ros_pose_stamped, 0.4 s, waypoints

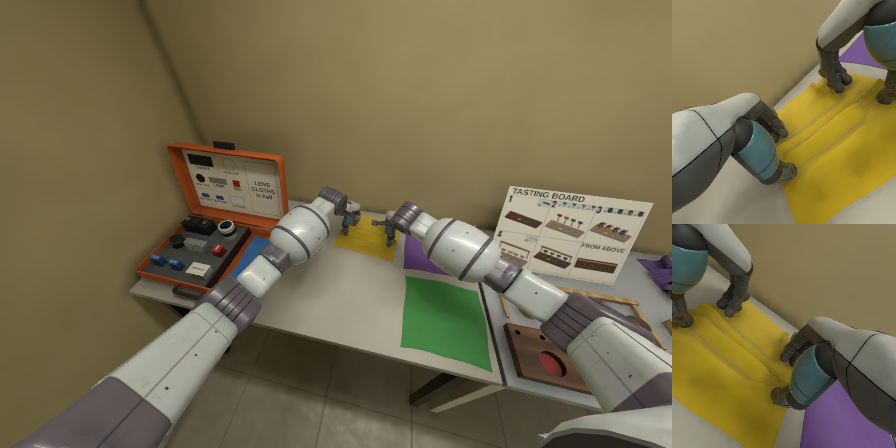R 747 -285 820, 1 0 -100, 97 -26 1, 52, tips 21 22 153, 30 94 155, 6 94 155. L 820 -128 821, 1 1 -100, -83 56 -1, 51, tips 21 -23 153, 30 -94 155, 6 -94 155. Base. Head -5 45. Camera 139 -6 1524, 71 -6 -71, -9 -100 0
right_pose: {position: {x: 0.7473, y: -0.2852, z: 0.8205}, orientation: {x: 0.792, y: 0.610, z: 0.003, w: 0.005}}
right_gripper: {position: 0.0517}
right_thumb: {thumb_x: 0.0210, thumb_y: 0.0222, thumb_z: 0.1530}
right_index: {index_x: 0.0298, index_y: 0.0940, index_z: 0.1550}
right_middle: {middle_x: 0.0056, middle_y: 0.0944, middle_z: 0.1547}
left_pose: {position: {x: 0.8201, y: -0.1283, z: 0.8209}, orientation: {x: -0.469, y: 0.883, z: 0.000, w: 0.006}}
left_gripper: {position: 0.0508}
left_thumb: {thumb_x: 0.0208, thumb_y: -0.0228, thumb_z: 0.1535}
left_index: {index_x: 0.0297, index_y: -0.0939, index_z: 0.1550}
left_middle: {middle_x: 0.0058, middle_y: -0.0942, middle_z: 0.1548}
base: {forward: 0.0000, left: 0.0000, turn_left: 0.000}
head: {pan: -0.089, tilt: 0.786}

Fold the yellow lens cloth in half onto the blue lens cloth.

right_pose: {position: {x: 0.7482, y: -0.2853, z: 0.8155}, orientation: {x: 0.792, y: 0.610, z: -0.001, w: 0.001}}
right_gripper: {position: 0.0375}
right_thumb: {thumb_x: 0.0211, thumb_y: 0.0320, thumb_z: 0.1540}
right_index: {index_x: 0.0298, index_y: 0.0879, index_z: 0.1550}
right_middle: {middle_x: 0.0057, middle_y: 0.0893, middle_z: 0.1547}
left_pose: {position: {x: 0.8201, y: -0.1284, z: 0.8158}, orientation: {x: -0.468, y: 0.884, z: 0.004, w: 0.004}}
left_gripper: {position: 0.0320}
left_thumb: {thumb_x: 0.0209, thumb_y: -0.0275, thumb_z: 0.1532}
left_index: {index_x: 0.0297, index_y: -0.0876, index_z: 0.1549}
left_middle: {middle_x: 0.0058, middle_y: -0.0879, middle_z: 0.1548}
base: {forward: 0.0001, left: 0.0001, turn_left: 0.000}
